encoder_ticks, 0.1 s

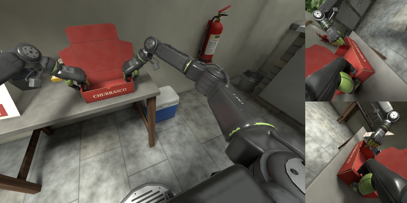R joints 82 28 -69 58 105 -70 -70, 630 -116 45, 26 7 -96, 1 100 8, 2, tips 15 33 124, 17 54 123, 6 46 61, -10 42 56, -22 42 51. L joints 97 26 -94 56 120 -65 -71, 631 123 60, 27 6 -96, 0 100 7, 0, tips 15 -39 122, 16 -57 123, 6 -45 63, -10 -43 56, -22 -41 51. Torso joints 235. Base. Camera 94 -30 426, 65 -26 -72, -38 -93 0
2978,2362,1268,2705,3247,1257,1256,2,15,33,124,17,54,123,6,46,61,-10,42,56,-22,42,51,3148,2348,973,2687,3417,1310,1237,0,15,-39,122,16,-57,123,6,-45,63,-10,-43,56,-22,-41,51,235,0,0,2048

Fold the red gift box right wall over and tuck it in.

2960,2361,1265,2698,3246,1264,1241,0,15,41,122,17,52,123,6,45,63,-10,42,56,-21,42,52,3146,2347,971,2682,3416,1307,1233,0,21,-65,109,21,-32,110,6,-45,62,-10,-43,56,-21,-41,52,234,0,0,2048
